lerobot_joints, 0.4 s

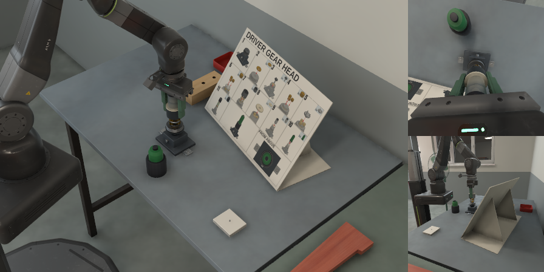R joints 24 38 96 0 45 -21, 445 -247 910, 1 -1 -100, 5 100 -1, 46. Torso joints 470. Base. Camera -606 -1080 2022, 61 42 -67, 57 -82 0
{"j1.pos": 24.4, "j2.pos": 37.9, "j3.pos": 96.1, "j4.pos": -0.2, "j5.pos": 45.5, "j6.pos": -21.5, "grip.pos": 42, "t1.pos": 469.9, "forward.pos": 0.0, "left.pos": 0.0, "turn_left.pos": 0.0}

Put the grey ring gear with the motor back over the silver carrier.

{"j1.pos": 24.3, "j2.pos": 38.5, "j3.pos": 96.3, "j4.pos": -0.2, "j5.pos": 44.7, "j6.pos": -21.4, "grip.pos": 33, "t1.pos": 470.0, "forward.pos": 0.1, "left.pos": 0.0, "turn_left.pos": 0.0}
